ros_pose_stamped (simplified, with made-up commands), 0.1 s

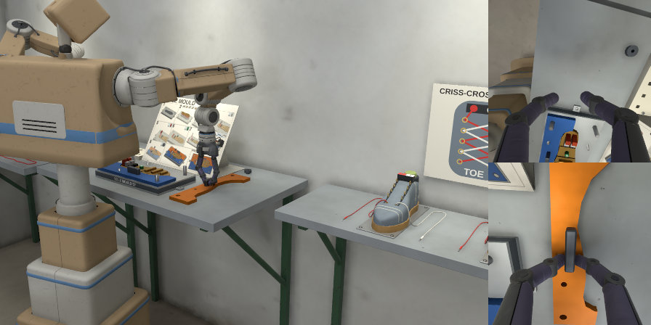R 311 -332 32, 0 0 -100, -28 -96 0, 9, tips 0 -13 146, 0 13 147. L 348 239 161, 0 0 -100, 100 -2 0, 30, tips 0 23 146, 0 -23 147. Base. Camera -1235 -1091 593, 89 36 -28, 37 -93 0
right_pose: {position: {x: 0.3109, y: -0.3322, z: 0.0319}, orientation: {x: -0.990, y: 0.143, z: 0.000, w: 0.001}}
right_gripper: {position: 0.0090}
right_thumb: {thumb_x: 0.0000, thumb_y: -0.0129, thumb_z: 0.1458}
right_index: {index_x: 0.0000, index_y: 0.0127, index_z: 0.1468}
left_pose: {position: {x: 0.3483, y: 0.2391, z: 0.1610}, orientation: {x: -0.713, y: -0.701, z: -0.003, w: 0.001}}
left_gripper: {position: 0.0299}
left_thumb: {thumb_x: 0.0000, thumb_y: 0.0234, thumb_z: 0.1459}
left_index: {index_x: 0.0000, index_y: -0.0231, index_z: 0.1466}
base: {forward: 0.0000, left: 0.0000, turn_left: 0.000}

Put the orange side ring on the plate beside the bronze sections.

right_pose: {position: {x: 0.3108, y: -0.3323, z: 0.0373}, orientation: {x: -0.990, y: 0.143, z: 0.000, w: 0.002}}
right_gripper: {position: 0.0000}
right_thumb: {thumb_x: 0.0000, thumb_y: 0.0171, thumb_z: 0.1268}
right_index: {index_x: 0.0000, index_y: -0.0313, index_z: 0.1138}
left_pose: {position: {x: 0.3484, y: 0.2391, z: 0.1610}, orientation: {x: -0.713, y: -0.701, z: -0.002, w: 0.001}}
left_gripper: {position: 0.0304}
left_thumb: {thumb_x: 0.0000, thumb_y: 0.0239, thumb_z: 0.1459}
left_index: {index_x: 0.0000, index_y: -0.0235, index_z: 0.1466}
